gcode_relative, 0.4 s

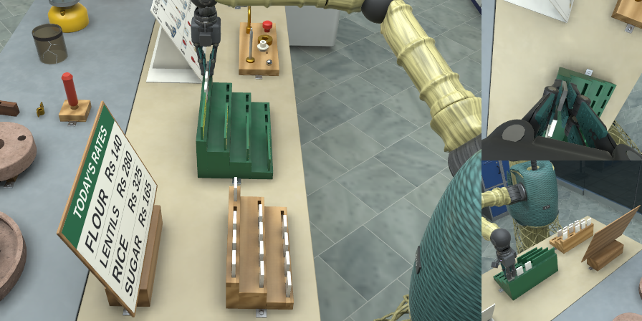R 811 -510 176, -1 0 -100, -98 -20 1, 11. Camera 459 763 1027, 14 -72 -68, -98 -21 2

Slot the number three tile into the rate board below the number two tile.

G91 G1 X-0.1 Y0.5 Z4.7 A0.0 B0.0 C0.0 S30.4
